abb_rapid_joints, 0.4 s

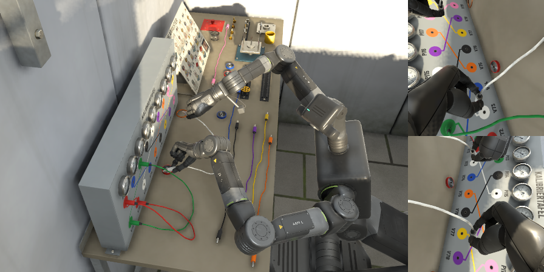R joints 142 36 -102 96 80 -56 -5, 650 -120 157, 59 -31 -74, 50 87 4, 3, tips 14 34 124, 16 59 125, 7 45 63, -10 43 56, -22 41 51. L joints 122 35 -80 95 68 -70 -17, 663 124 117, 59 38 -71, -44 89 10, 3, tips 14 -34 124, 16 -58 125, 6 -45 63, -10 -43 56, -22 -42 51. Torso joints 110. Base. Camera 411 997 1182, 12 -70 -71, -99 -16 0
T_ROB_R: MoveAbsJ [142.3,36.5,-102.0,96.4,80.0,-55.5,-5.1], vmax, fine, tool0;
T_ROB_R: g_MoveTo 2.7;
T_ROB_R: Set_thumb [13.9,34.3,123.8];
T_ROB_R: Set_index [15.7,58.7,125.3];
T_ROB_R: Set_middle [6.7,45.1,62.9];
T_ROB_R: Set_ring [-10.0,43.0,55.7];
T_ROB_R: Set_little [-21.9,41.4,51.1];
T_ROB_L: MoveAbsJ [121.9,34.9,-80.1,94.6,68.5,-70.4,-17.2], vmax, fine, tool0;
T_ROB_L: g_MoveTo 2.7;
T_ROB_L: Set_thumb [13.6,-33.8,124.2];
T_ROB_L: Set_index [15.8,-58.2,125.4];
T_ROB_L: Set_middle [6.4,-45.0,62.6];
T_ROB_L: Set_ring [-9.8,-43.0,56.0];
T_ROB_L: Set_little [-22.0,-42.1,50.5];
Set_torso [110.0];
Set_base [0.0,0.0,0.0];

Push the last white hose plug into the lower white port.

T_ROB_R: MoveAbsJ [138.3,31.4,-95.9,90.8,88.0,-45.2,-21.1], vmax, fine, tool0;
T_ROB_R: g_MoveTo 0.0;
T_ROB_R: Set_thumb [16.4,49.8,119.3];
T_ROB_R: Set_index [18.2,44.3,120.3];
T_ROB_R: Set_middle [6.6,45.1,62.9];
T_ROB_R: Set_ring [-10.1,43.3,55.4];
T_ROB_R: Set_little [-21.5,41.4,51.3];
T_ROB_L: MoveAbsJ [117.1,42.0,-75.7,96.3,79.4,-60.5,-39.1], vmax, fine, tool0;
T_ROB_L: g_MoveTo 0.0;
T_ROB_L: Set_thumb [15.7,-47.5,120.1];
T_ROB_L: Set_index [17.8,-45.6,121.3];
T_ROB_L: Set_middle [6.3,-45.1,63.1];
T_ROB_L: Set_ring [-9.9,-43.2,55.9];
T_ROB_L: Set_little [-21.3,-41.3,51.2];
Set_base [0.0,0.2,0.0];
